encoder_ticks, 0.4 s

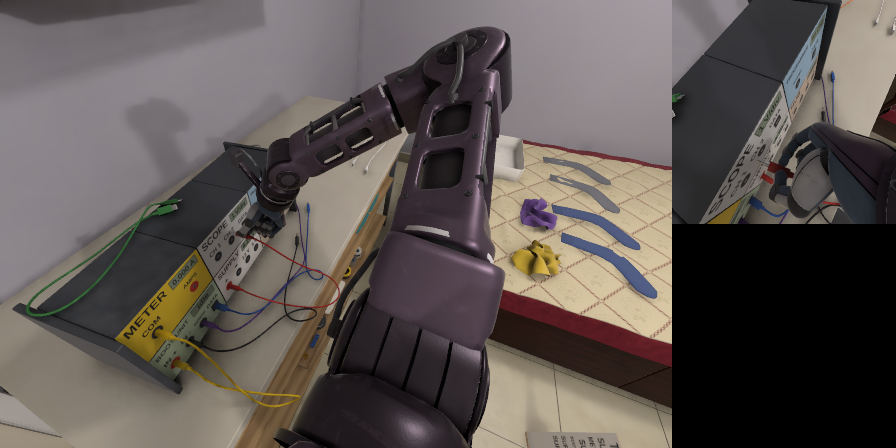R joints 3 113 -24 124 88 -35 129, 408 -330 969, 38 67 -64, 21 -74 -64, 1, tips 15 28 90, 17 47 92, 5 38 52, -8 37 47, -18 35 43. Torso joints 644. Base. Head -65 45. Camera 85 -73 1369, 30 -65 -70, -91 -42 0
2077,3334,1770,3460,3046,1650,3519,1,15,28,90,17,47,92,5,38,52,-8,37,47,-18,35,43,644,0,0,2048,1309,2554

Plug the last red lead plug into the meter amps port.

2071,3337,1785,3472,3031,1642,3544,0,17,37,86,17,39,87,5,38,52,-8,37,46,-18,34,43,644,1,31,2032,1309,2554
